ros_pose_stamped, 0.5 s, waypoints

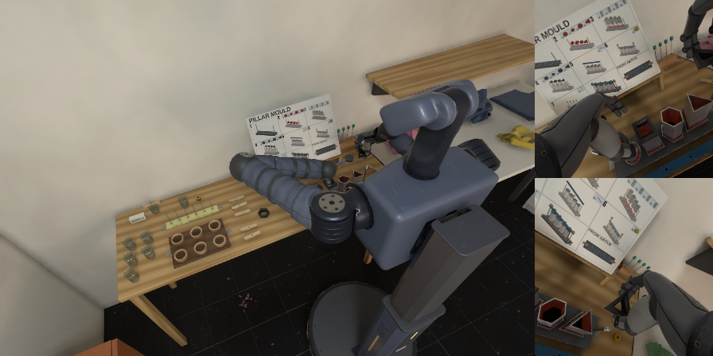R 485 -204 207, 1 0 -100, 100 -10 1, 35, tips 16 22 124, 25 72 125, 6 72 125, -10 43 56, -22 42 51. L 453 2 169, 4 -25 -97, -100 4 -5, 60, tips 15 -9 124, 23 -85 125, 7 -84 125, -10 -41 62, -22 -39 56. Base. Camera -286 486 1097, 66 -20 -72, -37 -93 -8
right_pose: {position: {x: 0.4846, y: -0.2036, z: 0.2073}, orientation: {x: 0.740, y: 0.672, z: 0.003, w: 0.003}}
right_gripper: {position: 0.0354}
right_thumb: {thumb_x: 0.0155, thumb_y: 0.0215, thumb_z: 0.1240}
right_index: {index_x: 0.0245, index_y: 0.0719, index_z: 0.1250}
right_middle: {middle_x: 0.0056, middle_y: 0.0719, middle_z: 0.1249}
right_ring: {ring_x: -0.0101, ring_y: 0.0433, ring_z: 0.0557}
right_little: {little_x: -0.0218, little_y: 0.0415, little_z: 0.0511}
left_pose: {position: {x: 0.4526, y: 0.0024, z: 0.1691}, orientation: {x: 0.683, y: -0.719, z: 0.106, w: 0.073}}
left_gripper: {position: 0.0604}
left_thumb: {thumb_x: 0.0155, thumb_y: -0.0090, thumb_z: 0.1243}
left_index: {index_x: 0.0235, index_y: -0.0846, index_z: 0.1255}
left_middle: {middle_x: 0.0065, middle_y: -0.0842, middle_z: 0.1249}
left_ring: {ring_x: -0.0100, ring_y: -0.0409, ring_z: 0.0616}
left_little: {little_x: -0.0217, little_y: -0.0395, little_z: 0.0564}
base: {forward: 0.0000, left: 0.0000, turn_left: 0.000}

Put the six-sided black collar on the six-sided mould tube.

right_pose: {position: {x: 0.4532, y: -0.1673, z: 0.1437}, orientation: {x: 0.709, y: 0.705, z: 0.000, w: 0.000}}
right_gripper: {position: 0.0203}
right_thumb: {thumb_x: 0.0164, thumb_y: 0.0350, thumb_z: 0.1211}
right_index: {index_x: 0.0224, index_y: 0.0647, index_z: 0.1234}
right_middle: {middle_x: 0.0066, middle_y: 0.0667, middle_z: 0.1233}
right_ring: {ring_x: -0.0106, ring_y: 0.0419, ring_z: 0.0562}
right_little: {little_x: -0.0214, little_y: 0.0415, little_z: 0.0511}
left_pose: {position: {x: 0.4763, y: 0.1366, z: 0.1951}, orientation: {x: 0.635, y: -0.770, z: 0.051, w: 0.041}}
left_thumb: {thumb_x: 0.0155, thumb_y: -0.0085, thumb_z: 0.1242}
left_index: {index_x: 0.0235, index_y: -0.0844, index_z: 0.1255}
left_middle: {middle_x: 0.0065, middle_y: -0.0841, middle_z: 0.1249}
left_ring: {ring_x: -0.0099, ring_y: -0.0409, ring_z: 0.0652}
left_little: {little_x: -0.0208, little_y: -0.0395, little_z: 0.0596}
